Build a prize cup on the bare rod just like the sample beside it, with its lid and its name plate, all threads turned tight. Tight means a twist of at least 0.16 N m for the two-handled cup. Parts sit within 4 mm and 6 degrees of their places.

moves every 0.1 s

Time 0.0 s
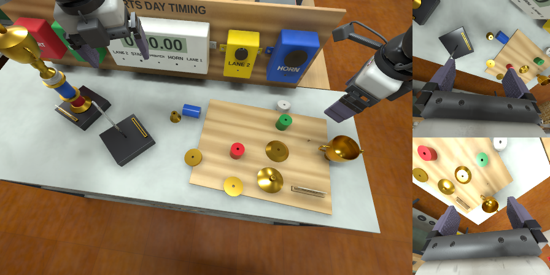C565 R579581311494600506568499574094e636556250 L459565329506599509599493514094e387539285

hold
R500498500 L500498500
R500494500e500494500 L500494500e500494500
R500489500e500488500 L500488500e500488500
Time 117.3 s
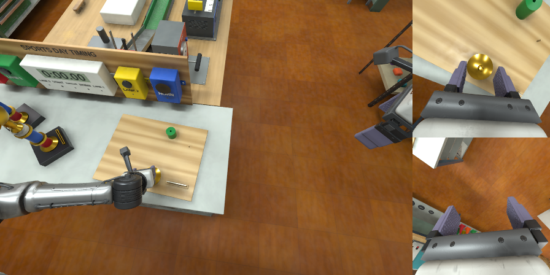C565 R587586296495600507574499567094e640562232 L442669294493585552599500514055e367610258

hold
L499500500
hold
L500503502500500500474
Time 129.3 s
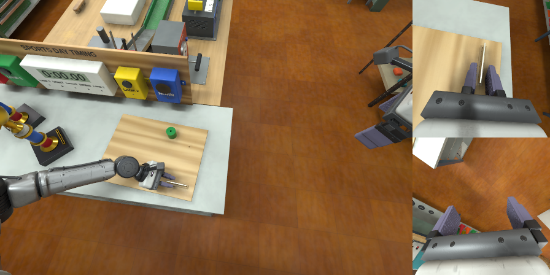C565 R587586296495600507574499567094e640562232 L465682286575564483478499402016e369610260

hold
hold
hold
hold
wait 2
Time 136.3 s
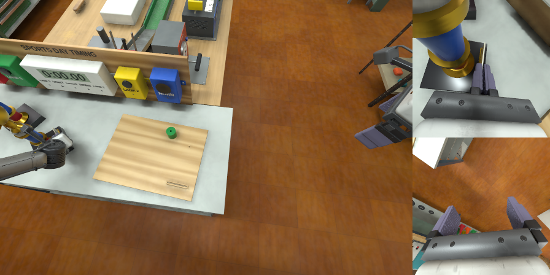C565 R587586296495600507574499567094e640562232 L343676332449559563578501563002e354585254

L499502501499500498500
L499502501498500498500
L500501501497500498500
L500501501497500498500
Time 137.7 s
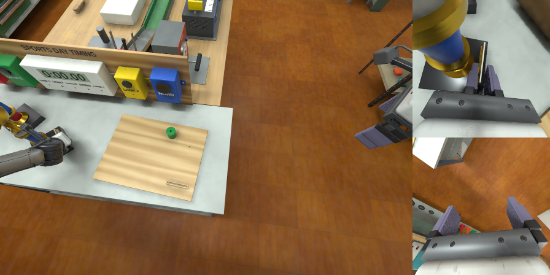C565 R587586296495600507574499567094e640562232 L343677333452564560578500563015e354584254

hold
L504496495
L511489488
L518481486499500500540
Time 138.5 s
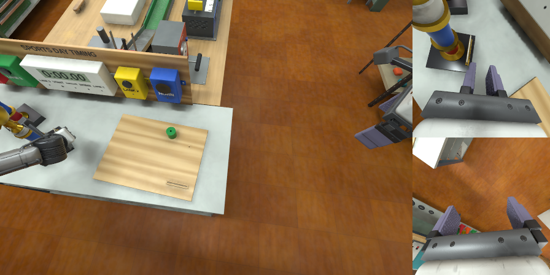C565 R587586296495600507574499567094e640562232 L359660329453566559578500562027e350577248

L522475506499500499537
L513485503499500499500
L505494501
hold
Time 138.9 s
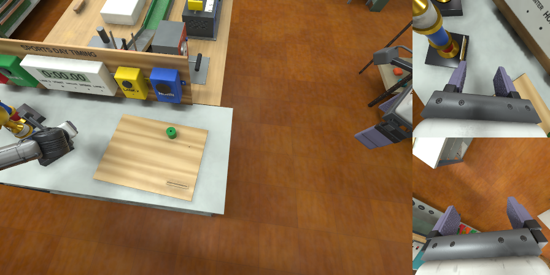C565 R587586296495600507574499567094e640562232 L364655330454567558578500562060e350575248

hold
hold
hold
hold
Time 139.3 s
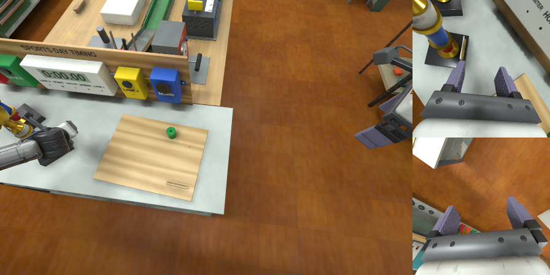C565 R587586296495600507574499567094e640562232 L364655330454567558578500562060e350575248

hold
hold
hold
hold
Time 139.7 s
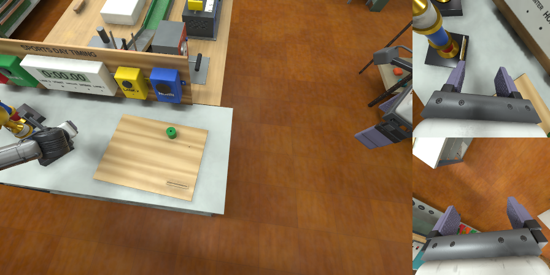C565 R587586296495600507574499567094e640562232 L364655330454567558578500562060e350575248

done
